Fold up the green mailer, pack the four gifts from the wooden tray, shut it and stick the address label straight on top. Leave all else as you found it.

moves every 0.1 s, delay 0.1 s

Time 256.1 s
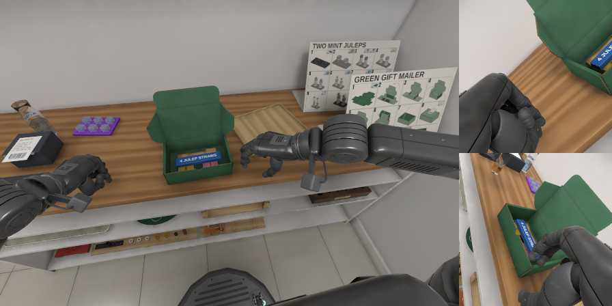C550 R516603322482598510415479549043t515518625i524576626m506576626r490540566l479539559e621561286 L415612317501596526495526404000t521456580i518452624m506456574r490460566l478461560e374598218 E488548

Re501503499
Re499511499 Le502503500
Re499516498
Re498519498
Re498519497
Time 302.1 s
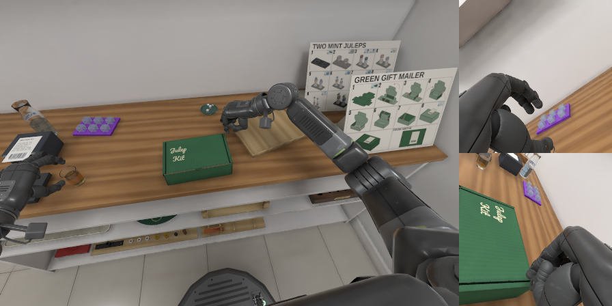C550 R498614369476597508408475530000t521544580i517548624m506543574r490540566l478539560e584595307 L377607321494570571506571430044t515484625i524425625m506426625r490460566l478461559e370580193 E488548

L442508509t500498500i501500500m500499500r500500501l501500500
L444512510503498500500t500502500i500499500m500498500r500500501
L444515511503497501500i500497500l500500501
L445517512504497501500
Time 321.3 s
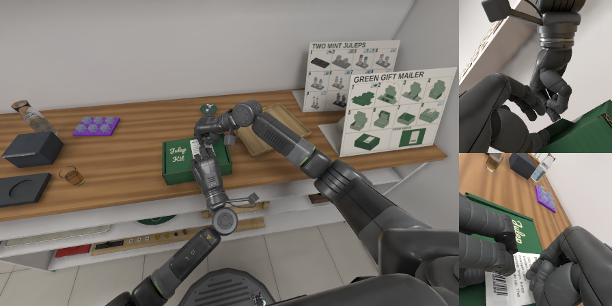C550 R474627365476597508407475527000t521544580i517547624m506543574r490540566l478539560e566601309 L478622347466537586513593465019t515472624i523438625m506438625r490460566l479461559e441632242 E488548

Lt501498500
L499500501
L499500502t501498500
hold
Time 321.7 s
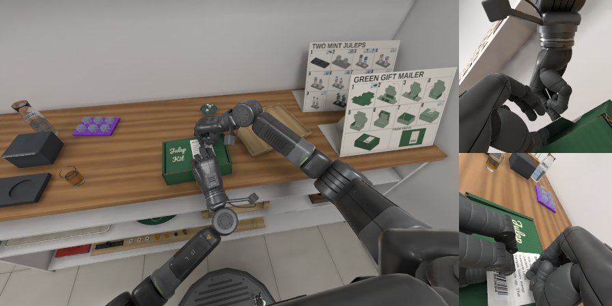C550 R474627365476597508407475527000t521544580i517547624m506543574r490540566l478539560e566601309 L478622347466537586513593465017t515470624i523438625m506438625r490460566l479461559e441632242 E488548

hold
Ri498507502 Lt500499500
Lt499500500
Ri498508502 L499500500
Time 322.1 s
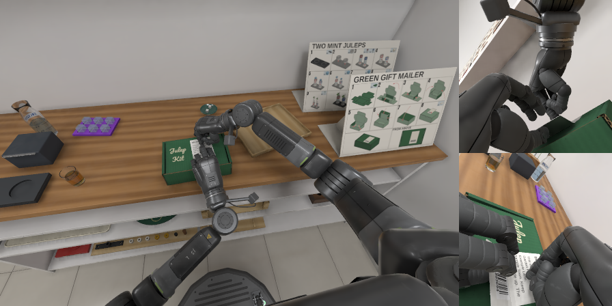C550 R474627365476597508407475527000t521544580i517547624m506543574r490540566l478539560e566601309 L478622348466537586513593465015t516468624i523438625m506438625r490460566l479461559e441632242 E488548

L500500495
L501499490
L501499487
L501499487
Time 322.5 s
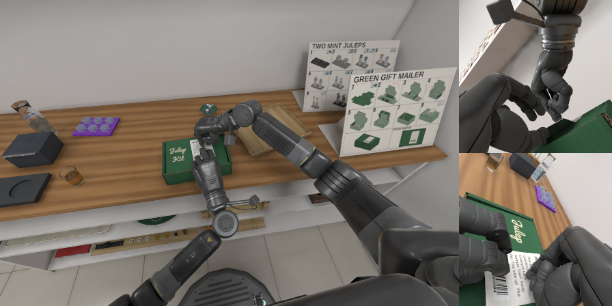C550 R474627365476597508407475527000t521544580i517547624m506543574r490540566l478539560e566601309 L479622345466538586513593465015t515468624i523438625m506438625r490460566l479461559e441632241 E488548

L501499487
Ri498509502 L501499487
L502497485499500499500
L502494482497500498500
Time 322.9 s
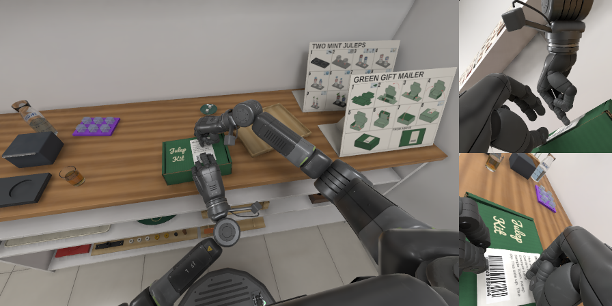C550 R474627365476597508407475527000t521544580i517547624m506543574r490540566l478539560e566601309 L480622340466538586513593465015t515468624i523438625m506438625r490460566l479461559e440633237 E488548

Ri498510503 L501489476491501497500
L495484472487502496500e498503475
L479486475484505496500e483502474
Ri498509502 L463491482484508497500
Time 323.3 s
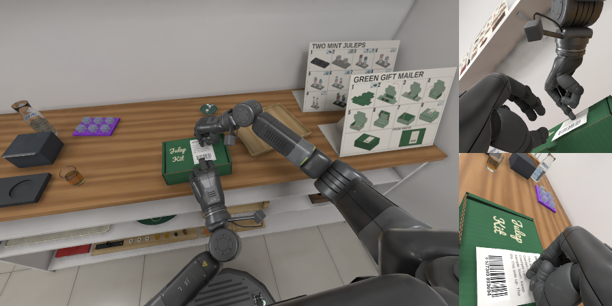C550 R474627365476597508407475527000t521544580i517548625m506543574r490540566l478539560e566601309 L480618330470550581517587453015t515468624i523438625m506438625r490460566l479461559e440634229 E488548

L451496488485511497500
L449497489486512497500e443490485
L447497490485512497500e434483491
L448497490485512497500e429475494
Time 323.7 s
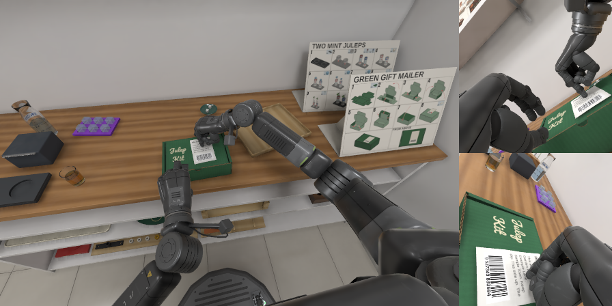C550 R474627365476597508407475527000t521544580i517548624m506543574r490540566l478539560e566601309 L463617324483566573511575434015t515468624i523438625m506438625r490460566l479461559e424633221 E488548

L448498490485512498500e425465495
Ri498510503 L449499491485512498500e423454494
L448499491484512498500e422441492
L451498492485511497500e429432489
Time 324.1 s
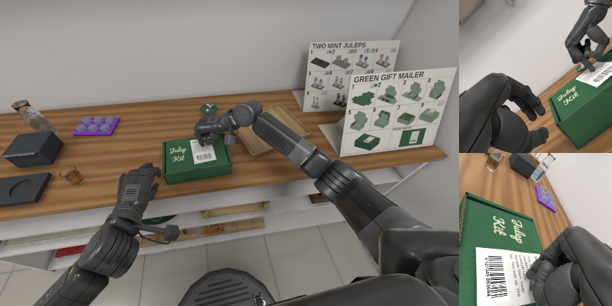C550 R474627365476597508407475527000t521544580i517548625m506543574r490540566l478539560e567601309 L443616320496580560501560420015t515468624i523438625m506438625r490460566l479461559e395620219 E488548

L468499495490507498500
Ri498510503 L486499498
Ri498510503
hold
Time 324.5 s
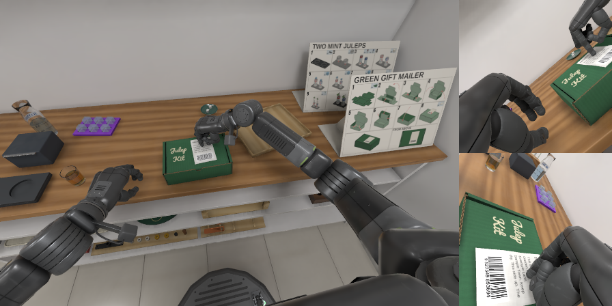C550 R475627365476597508407475527000t521544580i517550625m506543574r490540566l478539560e567601309 L433616317502586551495551414015t515468624i523438625m506438625r490460566l479461559e377601216 E488548

Ri499507502
Ri499505501
Ri499504501
Ri499504501 L500501502
